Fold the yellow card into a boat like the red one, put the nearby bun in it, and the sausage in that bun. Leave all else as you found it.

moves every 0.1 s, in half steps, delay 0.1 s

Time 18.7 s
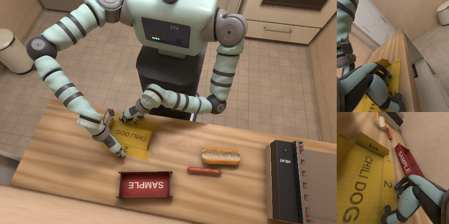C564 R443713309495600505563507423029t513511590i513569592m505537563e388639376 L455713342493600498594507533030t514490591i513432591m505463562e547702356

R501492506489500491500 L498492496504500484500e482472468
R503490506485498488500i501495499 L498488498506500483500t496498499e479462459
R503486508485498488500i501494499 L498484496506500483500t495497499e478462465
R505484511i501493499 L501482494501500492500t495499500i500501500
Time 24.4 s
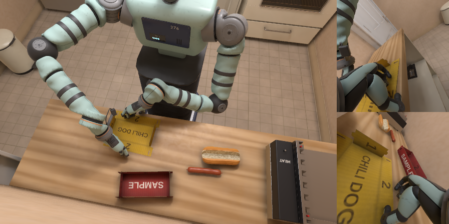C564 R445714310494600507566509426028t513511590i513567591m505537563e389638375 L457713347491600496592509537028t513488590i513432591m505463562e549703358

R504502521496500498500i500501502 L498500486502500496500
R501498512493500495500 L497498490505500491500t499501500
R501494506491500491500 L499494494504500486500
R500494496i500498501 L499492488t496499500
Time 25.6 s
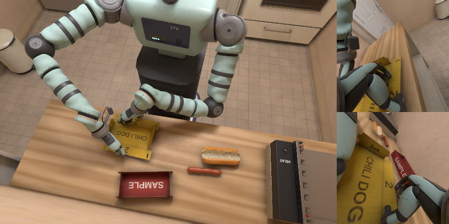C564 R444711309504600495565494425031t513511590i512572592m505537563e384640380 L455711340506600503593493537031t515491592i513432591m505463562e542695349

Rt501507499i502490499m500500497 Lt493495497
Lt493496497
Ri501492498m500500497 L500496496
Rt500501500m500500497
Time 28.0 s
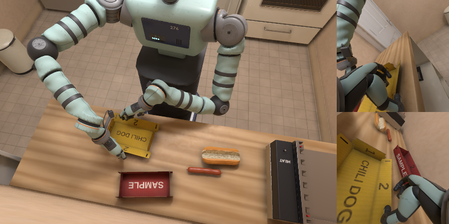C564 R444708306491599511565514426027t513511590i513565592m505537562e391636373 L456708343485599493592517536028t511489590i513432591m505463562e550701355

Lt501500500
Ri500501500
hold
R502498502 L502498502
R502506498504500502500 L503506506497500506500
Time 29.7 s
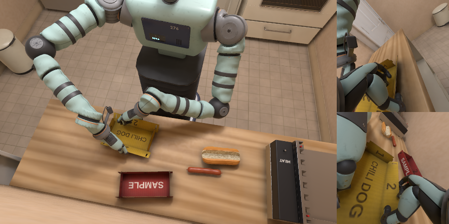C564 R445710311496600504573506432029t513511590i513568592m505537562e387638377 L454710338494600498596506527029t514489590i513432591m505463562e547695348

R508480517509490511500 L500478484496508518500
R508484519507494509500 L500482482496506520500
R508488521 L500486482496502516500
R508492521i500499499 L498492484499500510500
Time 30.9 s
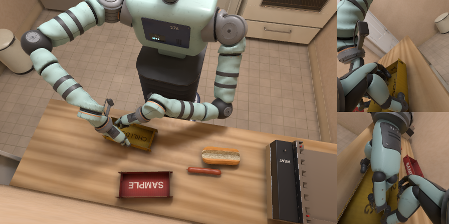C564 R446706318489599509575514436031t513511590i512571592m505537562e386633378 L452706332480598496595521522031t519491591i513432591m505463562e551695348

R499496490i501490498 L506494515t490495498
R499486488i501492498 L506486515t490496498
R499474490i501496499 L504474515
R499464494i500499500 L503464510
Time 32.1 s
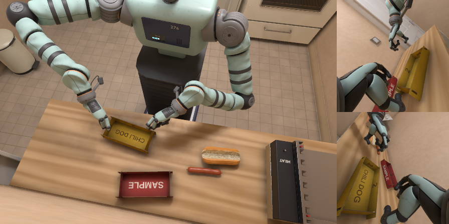C564 R432685326498595468560475424028t513511590i513567591m505537562e370627404 L486692324465589469575546548029t513489591i513432591m505463562e577701361

R428452566466528478500 L626494454513464524500
R425448570475530475500 L624492456522464521500
R423446572481530472500 L620492457530464520500
R437454561491526477500 L601492463531470514500
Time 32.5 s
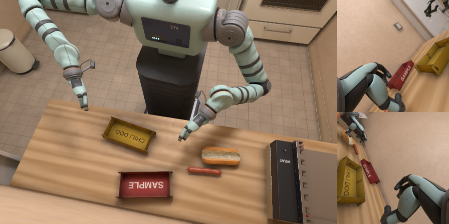C564 R417674340506585447536449422029t513511590i513568591m505537562e365626435 L513690314459586471550549572029t513489591i513432591m505463562e597699376

R450464547498522482500 L580494469529476509500e533474508
R449466538498522484500e549412544 L568496472527478507500
R465474528499514488500e550416518 L572494470534474506500
R488486517501506492500e534444498 L584492467541470507500
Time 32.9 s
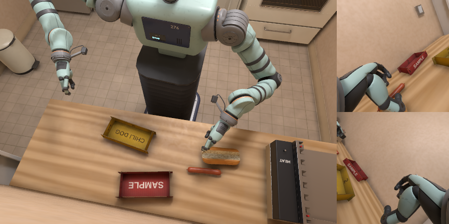C564 R405666351508582443515443419029t513511590i513568591m505537562e374607452 L530689307456588483532533589029t513489591i513432591m505463562e606692379

R495494507e517476494 L588492466544470505500
Re504492496 L584492467542472503500
L559492479530480501500
L527494491514490500500
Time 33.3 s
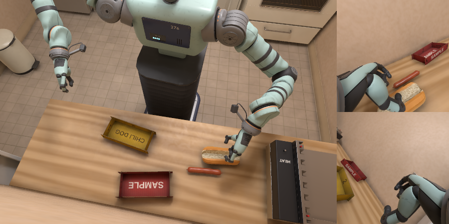C564 R405665352509582444513443419029t513511590i513568591m505537562e379599451 L548688300454589502511504599029t513489591i513432591m505463562e615680376

L506496499
hold
hold
hold
L502498502
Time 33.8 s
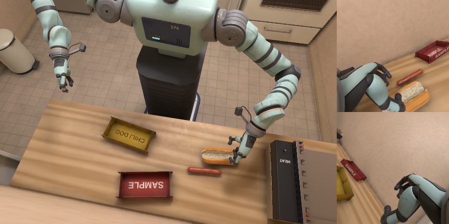C564 R404665352509582444513443419029t513511590i513568591m505537562e379599451 L550688300455589504509500600029t513489591i513432591m505463562e616676375

hold
R498496504
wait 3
Lt500501502i500499503m500500502
Lt501505507i500493509m499499513
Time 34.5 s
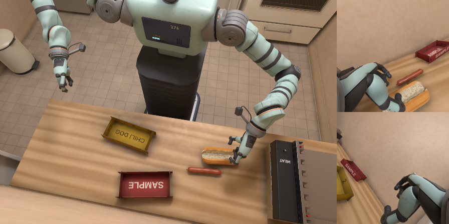C564 R404665352509582444513443419029t513511590i513568591m505537562e379599452 L550688300455589504509500600029t513489591i513432591m505463562e616676375

Lt503512512i502485513m498486531
Lt500518511i503484510m498460539
Lt499516507i504488505m499450530
Lt500510501m500464513
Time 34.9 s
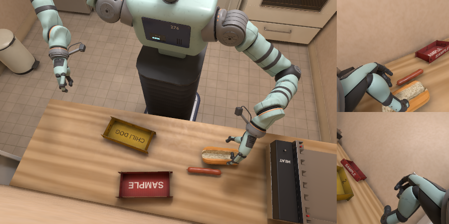C564 R404665352509582444513443419029t513511590i513568591m505537562e379599452 L550688300455589504509500600062t514503604i515415604m503442599e616676375

Lt499504500i502497500m500481501
Lt499502499m500491499
Lm500494500
hold
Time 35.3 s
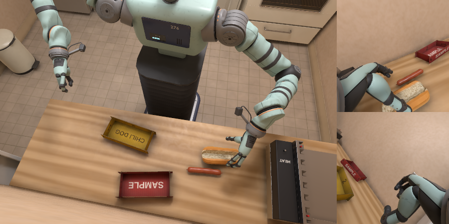C564 R404665352509582444513443419029t513511590i513568591m505537562e379599452 L550688300455589504509500600081t513510603i518411604m503413605e616676375

hold
hold
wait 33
L495524506493498493500t500492502i500505501m500505500
L491554509487498486500i500505501
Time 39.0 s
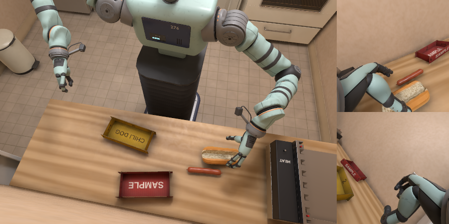C564 R404665352509582444513443419029t513511590i513568591m505537562e379599452 L550689300455589503508501600081t513511603i518412605m503410605e616676375

L489560509486498484500i500504500m500505500
L491556509485498486500i500500499m500505500
L493544505491498493500i500498499
L498534504
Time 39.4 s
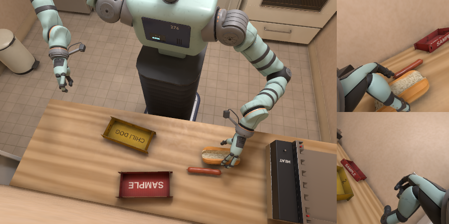C564 R404665352509582444513443419029t513511590i513568591m505537562e379599452 L548702301465593493507510599072t513503605i517420607m503417605e613685380

L500520502i500497498
L502510502i500496498
Lt500498500i500494498m500501500
Lt500491501i500498500m500503500
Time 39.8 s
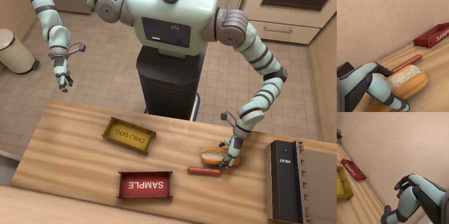C564 R404665352509582444513443419029t513511590i513568591m505537562e379599452 L548707301465593492507511599071t513503605i517421607m503419605e611689383

L500498502t500500499i501497499m500501500
Lm500499500
Lt500505499i500499499
Li500501499m500499500
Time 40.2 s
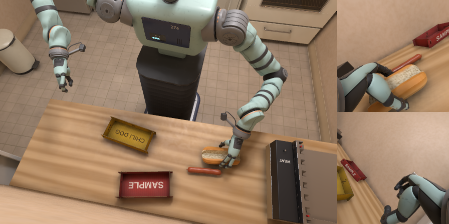C564 R404665352509582444513443419029t513511590i513568591m505537562e379599452 L548707301465593493507511599070t513501604i518418606m503419605e611689383

Lt500493500i500502499m500506500
Lt500487500i500507499m500512500
Lt500487500i500511500m500512500
Lt500495500i500512500m500507500
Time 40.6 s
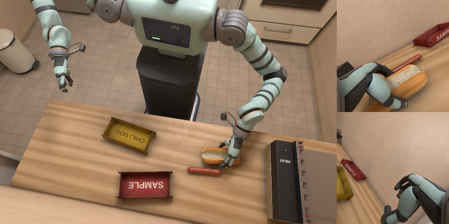C564 R404665352509582444513443419029t513511590i513568591m505537562e379599452 L548707301465593493507511599058t513495604i518423605m503426605e611689383

Lt500495500i500506500m500505500
Li500505500m500504500
Lt500497500i500501500m500501500
Lm500501500
Lt500498500i500501500
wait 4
Lt500498500
hold
hold
L500486502496500500500t500498500
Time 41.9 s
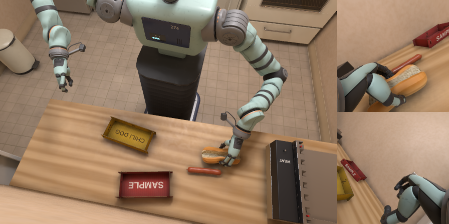C564 R404665352509582444513443419029t513511590i513568591m505537562e379599452 L548707301465593493507511599047t513490604i518431605m504431606e611689383

L500468504490502501500
L489452507481504504500
L473444511475506505500t500498500i500501500m500502500
L450444516471506505500e474530499
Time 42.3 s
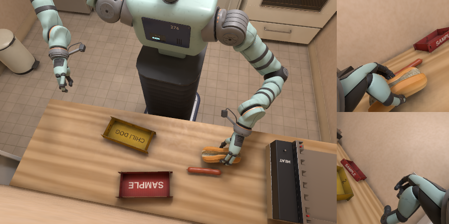C564 R404665352509582444513443419029t513511590i513568591m505537562e379599452 L547701301464592486508518598046t513490604i518431605m504431606e611688384

R500498502 L423450523470508503500i500501500e455546493
L402462527470510503500t500498500i500501500
L392472530473510503500
L386478531480508502500i500501500
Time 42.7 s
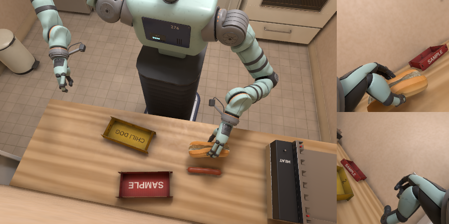C564 R404665352509582444513443419029t513511590i513568591m505537562e379599451 L531691305461586468513540591045t513489604i518432605m504432606e602697382

L384480531486508500500t500498500i500501500
L386480529494510499500
L386480529502510496500t500498500i500501500m500502500
L384484529511510495500
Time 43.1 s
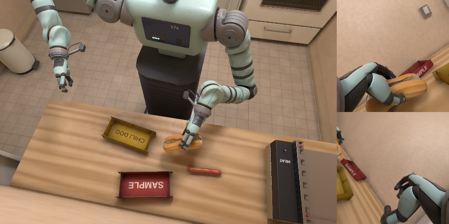C564 R404665352509582444513443419029t513511590i513568591m505537562e379599451 L505687311458582461519549585044t513489605i518433605m504432606e582707375

L384486527519510494500t500498500
L384488527527510493500t500497500i500501500e375482447
L382490527531510494500t500498500e400456428
L387492523535510492500e416440422
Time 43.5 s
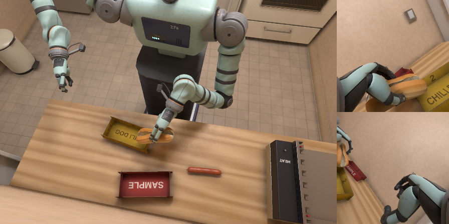C564 R404665352509582444512443419029t513511590i513568591m505537562e379599451 L479685317460589476527536589042t513488605i518433605m504433606e553707364

L395492520537510492500e424430427
L420492517531506495500e446440445
L461494510518502498500e476462467
L490496503e498484484
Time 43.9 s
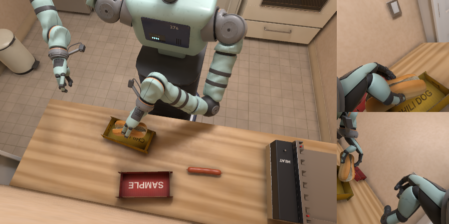C564 R404665352509582444512443419029t513511590i513568591m505537562e379599452 L456684323465594501534512593041t513487605i518434605m504433606e537694349

hold
hold
hold
hold
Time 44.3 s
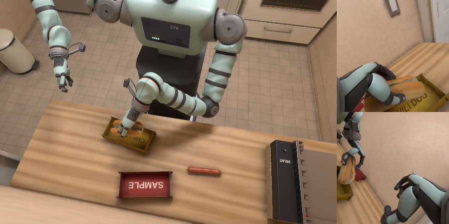C564 R404665352509582444513443419029t513511590i513568591m505537562e379599452 L454684323465594504534509593041t513487605i518434605m504433606e536692347

hold
hold
L481524512e510486483
L462552518e512484479
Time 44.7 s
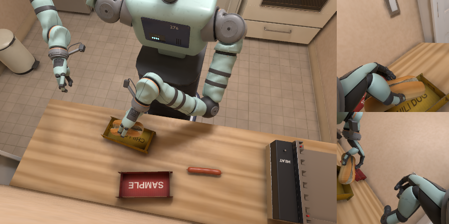C564 R404665352509582444512443419029t513511590i513568591m505537562e379599452 L454684323465594504534509593041t513487605i518434605m504433606e536692347

L477558511e515500496
L500552504
L521544496
L533536490
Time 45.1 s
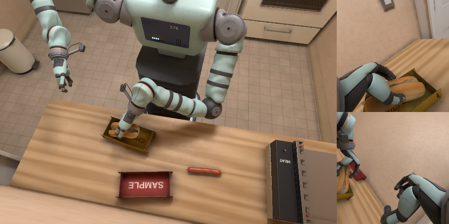C564 R404665352509582444512443419029t513511590i513568591m505537562e379599452 L449696325465594504534509593041t513487605i518434605m504433606e540691346

L529526491
L517518496
L506508499
hold
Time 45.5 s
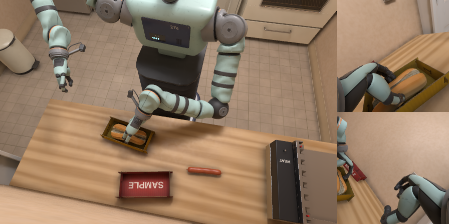C564 R404665352509582444513443419029t513511590i513568591m505537562e379599452 L454703323465594504534509593041t513487605i518434605m504433606e547694347

hold
hold
L504494502
L504490502t500502500i500498500m500499500
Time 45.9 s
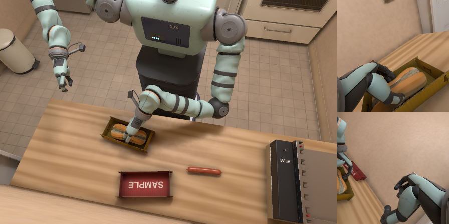C564 R404665352509582444512443419029t513511590i513568591m505537562e379599452 L454703323465594504534509593041t513487605i518434605m504433606e547694347

L502490500t500505500i500495500m500495500
L502488500t500508500i500492500m500493500
L502482502
L510474499498500502500
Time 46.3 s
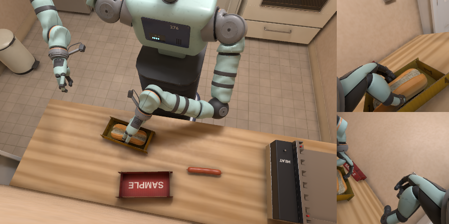C564 R404665352509582444513443419029t513511590i513568591m505537562e379599452 L454702323465594504534509593049t513491605i518430605m503429606e546694347

L550470482481496506500
L593470462464492512500e603500498
L616478453460490516500e632496507
L621488450464490514500e638490522
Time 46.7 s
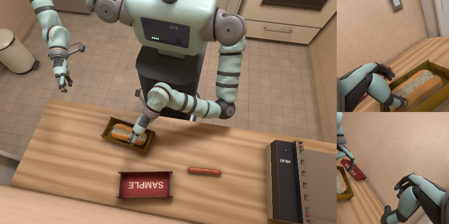C564 R404665352509582444512443419029t513511590i513568591m505537562e379599452 L464696318461592490531523592056t513495605i518426605m503426606e557694347

L621492447475492511500e633478529
L619494447485492510500e625466531
L617494445499490508500e614452527
L617494443511490505500e602436524
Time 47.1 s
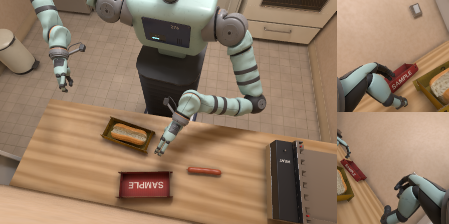C564 R404665352509582444513443419029t513511590i513568591m505537562e379599452 L490694306454583470522544587056t513495605i518426605m503426606e587689352

L617494443524492503500e591416516
L617494443532492502500e579400509
L613490443538490500500
L601490447540490499500
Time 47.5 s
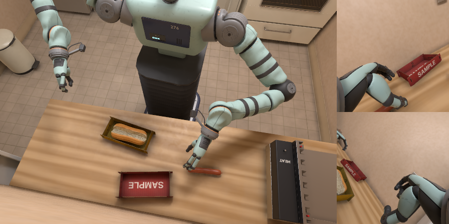C564 R404665352509582444513443419029t513511590i513568591m505537562e379599452 L516694294453586481515529594057t513495605i518426605m503426606e607671356

L564490467528492499500
L527492489512496499500
L508496499
hold
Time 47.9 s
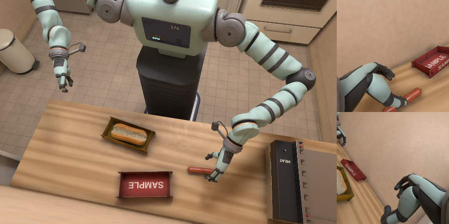C564 R404665352509582444513443419029t513511590i513568591m505537562e379599452 L531692286454589496510509599057t513495605i518426605m503426606e613657356

hold
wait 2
L498498504
hold
hold
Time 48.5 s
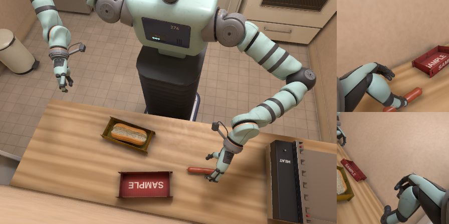C564 R404665352509582444513443419029t513511590i513568591m505537562e379599452 L531693286454589497510509599057t513495605i518426605m503426606e613657356

L500498502
hold
L500502502t500498500i500502500m500503500
L500526502500500496500t500492500i500508500m500509500
L500552504499500492500t500499500i500501500m500502500
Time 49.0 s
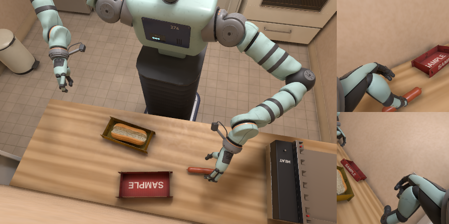C564 R404665352509582444513443419029t513511590i513568591m505537562e379599452 L531694286454589497510509599055t513494605i518427605m503428606e613657356

L502562504499498494500t500491499i500506500m500503499
L502556502498498496500t500499500i500502500m500503500
L500538502t500496500i500505500m500505500
L500520504500500498500t500496500i500505500m500505500
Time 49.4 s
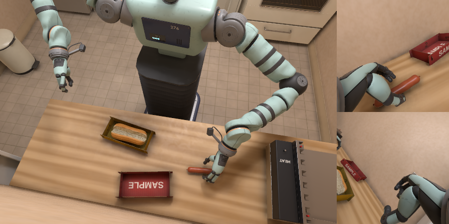C564 R404665352509582444513443419029t513511590i513568591m505537562e379599452 L531707286458591496509509599043t513488604i518432605m504433605e611665357

L500508504t500493499i500505499m500502499
Lt501480496i500512498m500506498
Lt499500500i500501500m500501500
Lt500493499i500506500m500504500
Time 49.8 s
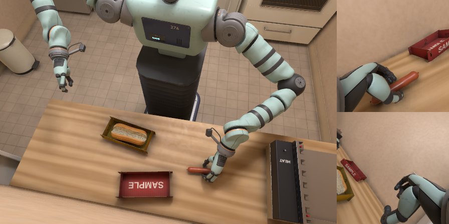C564 R404665352509582444513443419029t513511590i513568591m505537562e379599452 L531709287459591496509509599025t513477603i518441604m504438604e610667357

Lt499508502i500495501m500499501
Lt500505501
L502496500
L502494500m500499500
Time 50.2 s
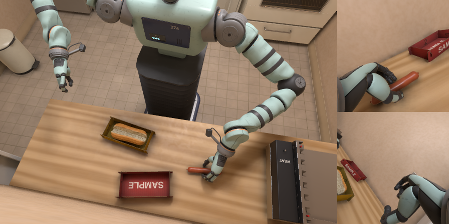C564 R404665352509582444513443419029t513511590i513568591m505537562e379599452 L531709287459591496509509599031t513482604i518438605m504438605e610667357

hold
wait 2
Lt500494500i500506500m500505500
Li500510500
Li500505500m500505500
